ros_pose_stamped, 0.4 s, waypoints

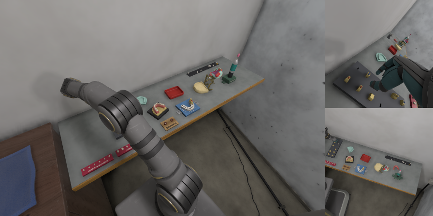R 571 -7 72, 13 -3 -99, -11 -99 2, 13, tips 12 22 104, 13 57 106, 5 37 62. Base. Head -39 48. Camera 2 109 608, 52 -43 -74, -63 -78 0
pose: {position: {x: 0.5710, y: -0.0072, z: 0.0719}, orientation: {x: 0.996, y: -0.053, z: 0.065, w: 0.012}}
gripper: {position: 0.0125}
thumb: {thumb_x: 0.0125, thumb_y: 0.0217, thumb_z: 0.1043}
index: {index_x: 0.0126, index_y: 0.0568, index_z: 0.1056}
middle: {middle_x: 0.0055, middle_y: 0.0369, middle_z: 0.0618}
base: {forward: 0.0000, left: 0.0000, turn_left: 0.000}
head: {pan: -0.682, tilt: 0.830}

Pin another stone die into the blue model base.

pose: {position: {x: 0.5858, y: 0.0172, z: 0.0598}, orientation: {x: 0.996, y: -0.044, z: 0.074, w: 0.010}}
gripper: {position: 0.0137}
thumb: {thumb_x: 0.0127, thumb_y: 0.0207, thumb_z: 0.1052}
index: {index_x: 0.0125, index_y: 0.0567, index_z: 0.1056}
middle: {middle_x: 0.0055, middle_y: 0.0369, middle_z: 0.0620}
base: {forward: 0.0001, left: 0.0002, turn_left: 0.000}
